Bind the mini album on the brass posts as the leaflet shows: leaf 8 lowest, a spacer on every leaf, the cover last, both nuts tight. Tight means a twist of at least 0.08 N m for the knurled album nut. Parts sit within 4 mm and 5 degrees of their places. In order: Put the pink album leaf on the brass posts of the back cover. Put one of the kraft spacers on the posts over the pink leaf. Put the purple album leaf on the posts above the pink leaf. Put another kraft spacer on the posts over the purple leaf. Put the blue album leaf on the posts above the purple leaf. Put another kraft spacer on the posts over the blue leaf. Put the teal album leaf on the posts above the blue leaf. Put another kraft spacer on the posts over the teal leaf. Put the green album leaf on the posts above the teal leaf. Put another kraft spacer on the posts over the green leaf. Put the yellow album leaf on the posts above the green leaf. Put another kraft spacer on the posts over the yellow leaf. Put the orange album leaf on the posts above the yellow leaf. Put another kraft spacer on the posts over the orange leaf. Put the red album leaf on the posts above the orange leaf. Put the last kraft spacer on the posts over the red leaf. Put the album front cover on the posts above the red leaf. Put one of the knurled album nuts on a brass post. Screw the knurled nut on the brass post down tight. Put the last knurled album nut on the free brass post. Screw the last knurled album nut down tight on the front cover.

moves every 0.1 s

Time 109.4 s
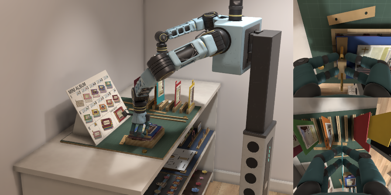C519 R516666817504600491590493456000t519494630i519505630m481506631r481495630e588591838 L486711696500600499536501593013t519514608i519485608m481485609r481514608e509609640

R483498439487512494500
R487500442485514494500 L501498500t500503500r500504501
R492501448484515494500 L501487501500500500500r500503501
R495502453483516494500 L501473501t500502501
R498503458483516493500 L502457501
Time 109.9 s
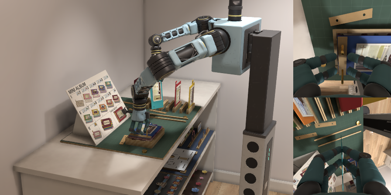C519 R511667793509595469577473443000t519494630i519505630m481506631r481495630e579596832 L486706696500600499537501593020t519518608i519482609m481482609r481518609e510608639

R499504461483516493500 L502446500
R500505463483515493500 L501442500501500500500
R500504464483515494500 L501444500501499500500
R501504465483515493500t500521487 L501454500
R501504465483516493500 L501466500
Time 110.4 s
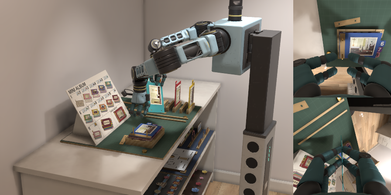C519 R510668776509583445560451436000t519494630i519505630m481506631r481495630e577603829 L486684696500600500536500593021t519519609i519482609m481482609r481519609e514601631

R501506465483516493500 L501480500
R500506465483516494500
R501506465484516494500 L501496501500500500500
R501506466484516493500
R501507467483516493500
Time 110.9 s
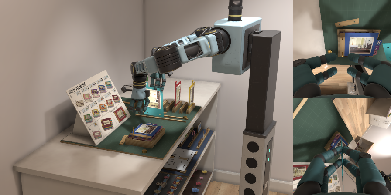C519 R509671761502567426538431439000t519494630i519505630m481506631r481495630e578611828 L486680696500600500536500593021t519519609i519482608m481482609r481519609e515599630

R501509468483515493500
R502511469483515494500
R501511470484516494500
R501512471484516493500
R502512471484516493500
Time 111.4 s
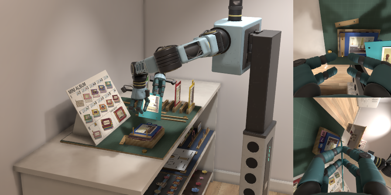C519 R509675747489548413518415451000t519494630i519505630m481506631r481495630e581622825 L486680696500600500536500593021t519519609i519482609m481482609r481519609e515599630

R502513472483516493500
R502513472483516493500
R501514472484516494500
R501515471484516494500
R499520471486514494500
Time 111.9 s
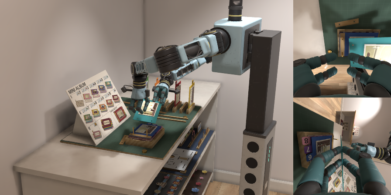C519 R508680734473528408499404471000t519494630i519505630m481506631r481495630e586635819 L486680696500600500536500593021t519519609i519482608m481482609r481519609e515599630

R498524473488512495500
R497522479492509497500
R498517486495506498500
R500510493
Rt500521488m500463468
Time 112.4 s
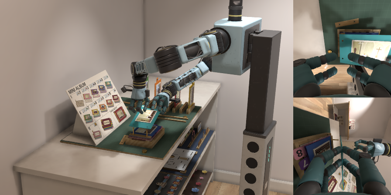C519 R506687727465520409492402482000t519494630i519505630m481506631r481495630e588644809 L486680696500600500536500593021t519519609i519482608m481482609r481519609e515599630

hold
hold
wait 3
R501501500
R500503500
R500504500
